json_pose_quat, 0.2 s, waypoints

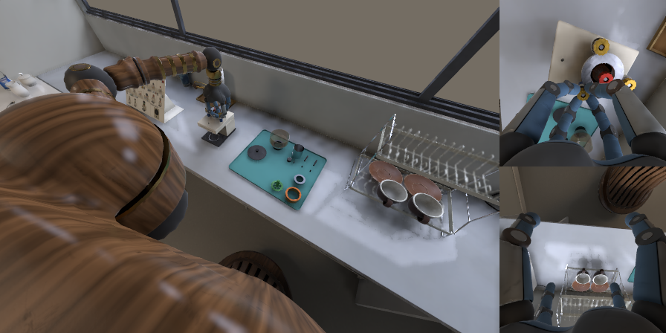R 365 -468 1303, 0 0 -100, 61 79 0, 195, tips 0 -110 179, 109 0 179, 0 109 179, -109 0 179. L 625 619 1067, 3 7 -100, 40 92 8, 18, tips 0 19 178, 17 -3 178, -4 -19 177, -20 3 178. Base. Camera 94 42 1656, 47 33 -82, 57 -82 0
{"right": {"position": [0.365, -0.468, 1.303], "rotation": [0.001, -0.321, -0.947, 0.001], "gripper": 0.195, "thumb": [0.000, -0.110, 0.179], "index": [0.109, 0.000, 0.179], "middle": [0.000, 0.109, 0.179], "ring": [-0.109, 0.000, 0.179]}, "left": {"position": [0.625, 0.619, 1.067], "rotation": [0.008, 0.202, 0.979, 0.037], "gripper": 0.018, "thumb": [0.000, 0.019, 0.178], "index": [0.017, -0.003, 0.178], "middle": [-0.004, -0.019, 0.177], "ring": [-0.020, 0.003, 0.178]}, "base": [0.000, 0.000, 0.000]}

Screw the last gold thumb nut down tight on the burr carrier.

{"right": {"rotation": [0.002, -0.317, -0.948, -0.001]}, "left": {"rotation": [0.007, 0.341, 0.939, 0.041], "gripper": 0.004, "thumb": [-0.001, 0.003, 0.168], "index": [-0.005, 0.007, 0.164], "middle": [0.006, 0.004, 0.163], "ring": [0.004, -0.006, 0.163]}, "base": [0.000, 0.000, 0.001]}
